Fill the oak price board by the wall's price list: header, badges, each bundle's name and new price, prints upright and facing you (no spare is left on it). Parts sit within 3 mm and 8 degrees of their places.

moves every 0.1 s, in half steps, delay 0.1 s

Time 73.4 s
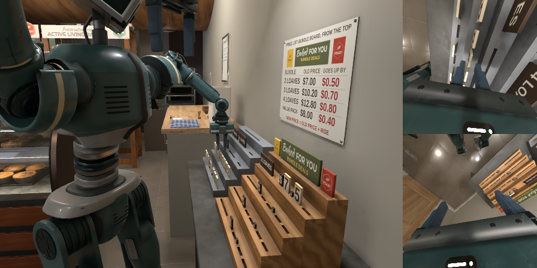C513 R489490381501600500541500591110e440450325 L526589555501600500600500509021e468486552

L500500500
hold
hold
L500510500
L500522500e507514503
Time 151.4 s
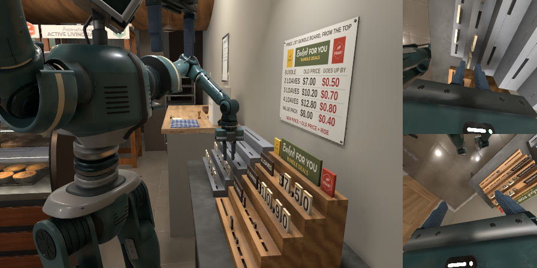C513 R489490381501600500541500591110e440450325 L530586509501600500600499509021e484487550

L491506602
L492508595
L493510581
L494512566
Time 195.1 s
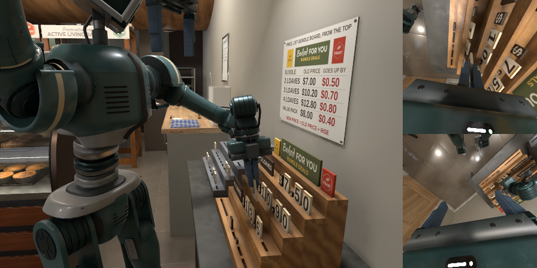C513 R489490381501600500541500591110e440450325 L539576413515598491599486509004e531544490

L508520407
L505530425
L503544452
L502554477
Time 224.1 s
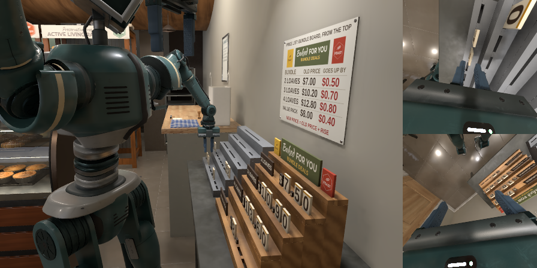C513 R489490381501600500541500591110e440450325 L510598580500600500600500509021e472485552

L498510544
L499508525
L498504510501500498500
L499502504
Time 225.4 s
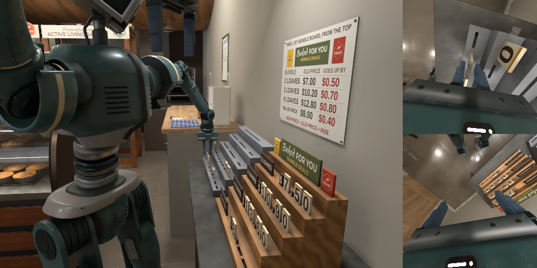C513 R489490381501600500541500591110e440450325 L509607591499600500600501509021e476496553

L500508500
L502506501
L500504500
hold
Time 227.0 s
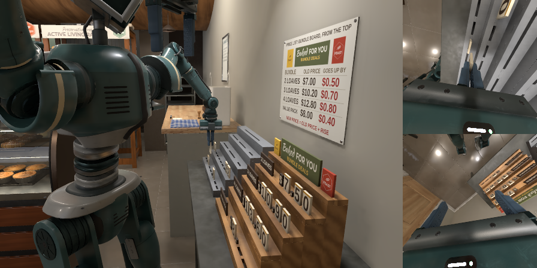C513 R489490381501600500541500591110e440450325 L514587570500600501600500509004e470477549

L518486391500500500500
L517488393
L516488391
L516488391498500499500
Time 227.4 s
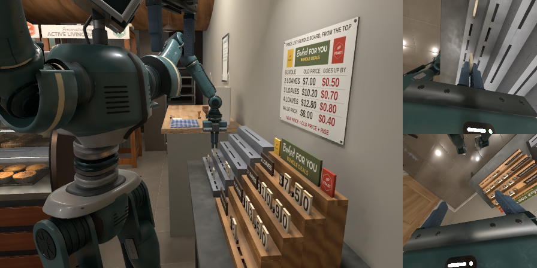C513 R489490381501600500541500591110e440450325 L518584547500600501600500509004e476467543

L515490392
L514492390497500497500
L514494390
L514496390497500497500
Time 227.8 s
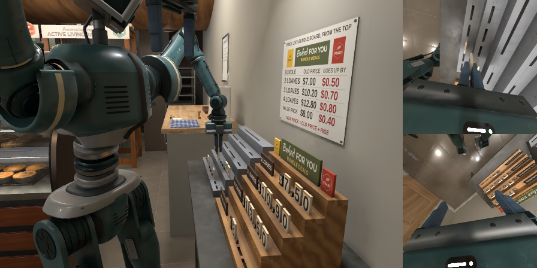C513 R489490381501600500541500591110e440450325 L521582523501600500600499508004e484463539

L512496391495500496500
L512496391496498494500
L512498391496498494500
L510500388496500494500
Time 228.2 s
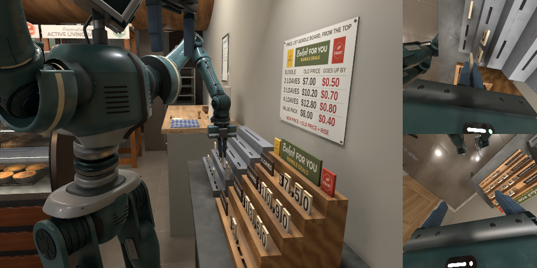C513 R489490381501600500541500591110e440450325 L524581499504600498600496508004e492467539

L509502392494500493500
L508502411496500494500
L507502432497500497500
L504502444497500497500
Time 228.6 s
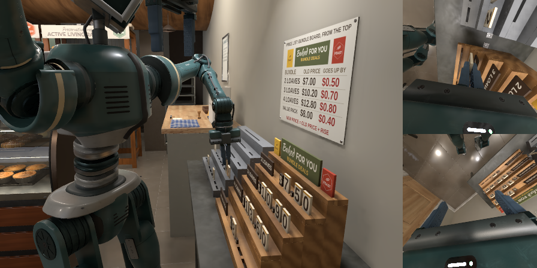C513 R489490381501600500541500591110e440450325 L526582478508600495599492508004e500489544

L504502446497500497500
L505502438497500497500
L506504427498500495500e514674446
L504506416498500495500e531644420
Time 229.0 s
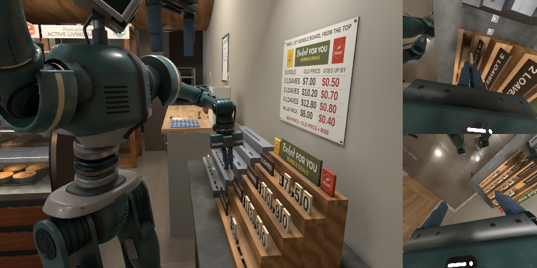C513 R489490381501600500541500591110e440450325 L527582465511599492599490509004e501523544

L504506401498500495500
L503508392497500497500
L502510387497502497500e553562388
L500510387e560528392
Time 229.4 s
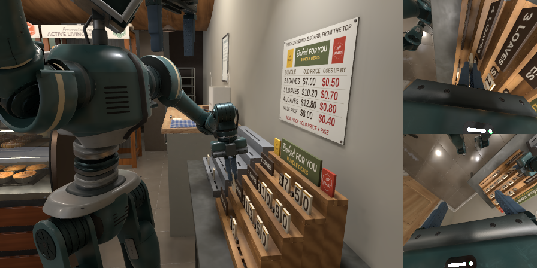C513 R489490381501600500541500591110e440450325 L527584444514599491599487509004e509550523

L500510389499500497500e561506397
L499514390e545506397
L498516392e527516395
L497518396
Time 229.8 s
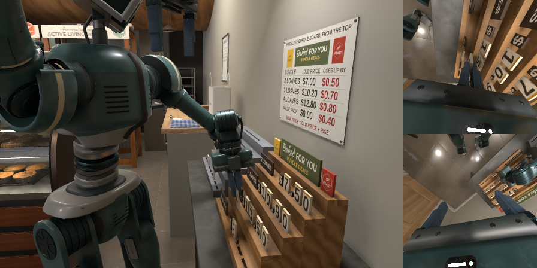C513 R489490381501600500541500591110e440449325 L528587420515598491599485509004e521554499

L497526411
L498538433
L498550461
L498554482
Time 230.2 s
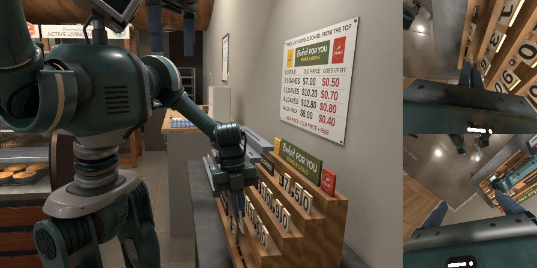C513 R489490381501600500541500591110e440450325 L527593402515598491599485509004e522558481

L500542496
L498526499
hold
L499504502
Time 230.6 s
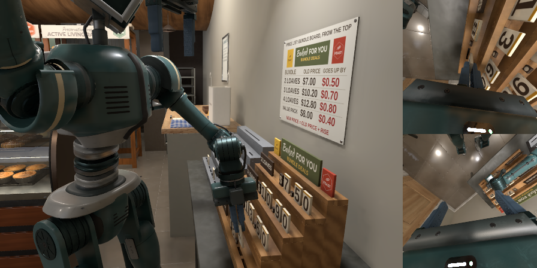C513 R489490381501600500541500591110e440450325 L527601401515598490599485509004e520560480

hold
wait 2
L500500500
L500506500
L500510500
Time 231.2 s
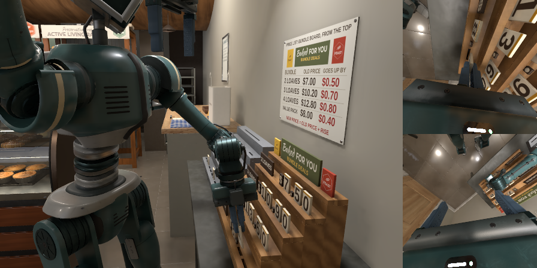C513 R489490381501600500541500591110e440450325 L527601401515598490599486509004e520561480

L500512500
L500512500
L500512500
L500510500
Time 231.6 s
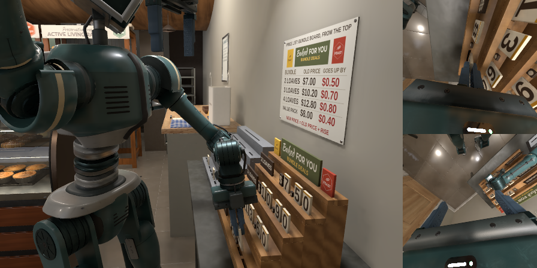C513 R489490381501600500541500591110e440450325 L527603401515598490599486509004e519561481

L500510500
L498510499
L496508500
L491504501
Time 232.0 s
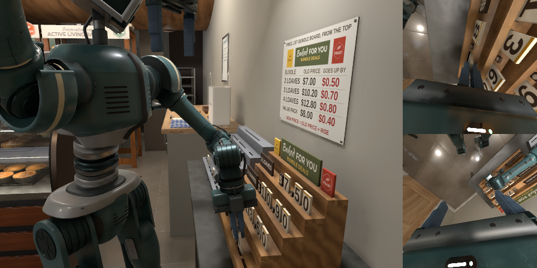C513 R489490381501600500541500591110e440450325 L527606401515598490599485509004e519562481

L490506503500500504500
L495506507501500509500
L500508506502500511500
L501510503506500513500
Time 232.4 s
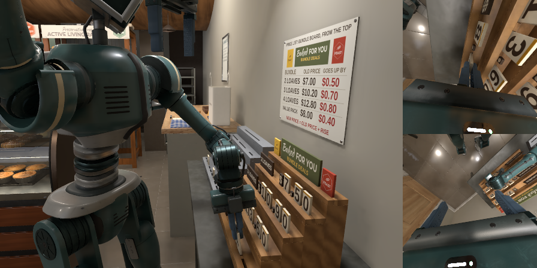C513 R489490381501600500541500591110e440450325 L526606402514599490599487509004e518562481

L502512501510500512500
L503512499510500512500
L503508499510500512500
L503508499507500509500
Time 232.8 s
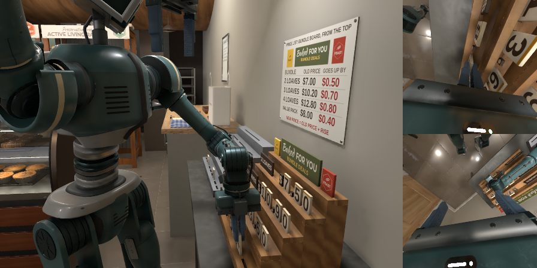C513 R490490381501600500541500591110e440450325 L527608401505600494600495508004e519562479

L503510499505500504500
L503510499503500503500
hold
L500502500502500501500
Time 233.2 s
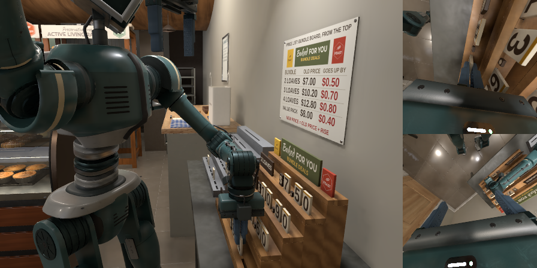C513 R489490381501600500541500591110e440450325 L527609401501600499600500508004e519561476

hold
L500502500
L500502500500500500517
hold
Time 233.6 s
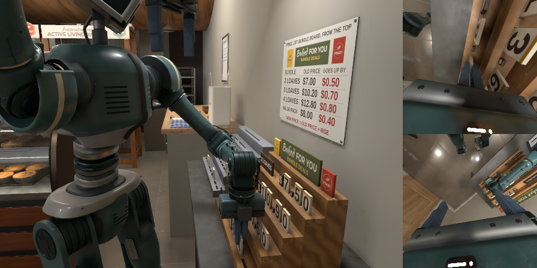C513 R489490381501600500541500591110e440450325 L528609401500600499600500508004e519561475

hold
hold
L500498500
L501490503
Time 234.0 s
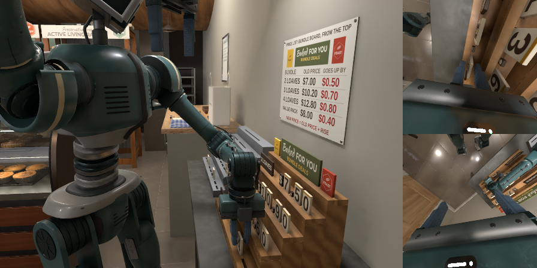C513 R489490381501600500541500591110e440450325 L528610401500600499600500508021e519561475

L502478507
L500464523
L499456542
L498462572
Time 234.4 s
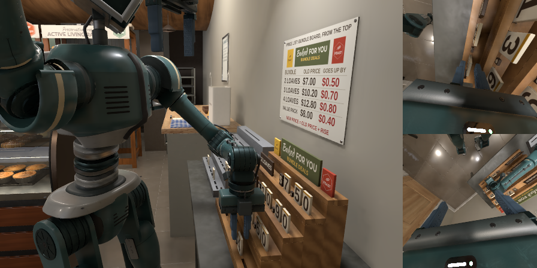C513 R489490381501600500541500591110e440450325 L527605403500600499600500508021e520560478

L496472595
L498478606
L497480608
L495482609
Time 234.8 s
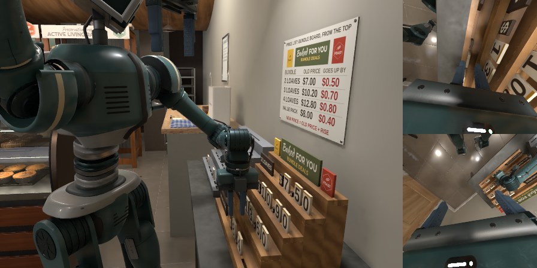C513 R489490381501600500541500591110e440450325 L527598422501600499600499509021e520557496

L495482609
L497484610
L497484610
L497484610
